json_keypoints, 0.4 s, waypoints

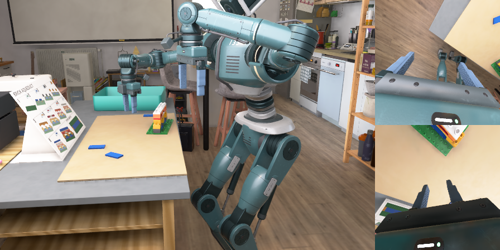R 452 -253 126, 0 1 -100, -36 93 1, 44. L 402 272 302, 1 -1 -100, 0 -100 1, 110. Base. Camera 826 1175 487, -40 -87 -29, -91 42 -2
{"right": {"points": [451.6, -253.6, 246.3, 463.2, -282.4, 126.1, 440.5, -222.8, 126.6]}, "left": {"points": [400.9, 273.2, 421.7, 401.7, 207.4, 302.2, 401.6, 337.4, 301.3]}, "base": [0.0, 0.0, 0.000]}

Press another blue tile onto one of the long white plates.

{"right": {"points": [559.3, -195.0, 212.8, 556.8, -225.5, 92.5, 561.6, -161.9, 93.2]}, "left": {"points": [401.0, 273.3, 421.6, 401.8, 207.5, 302.1, 401.7, 337.5, 301.2]}}
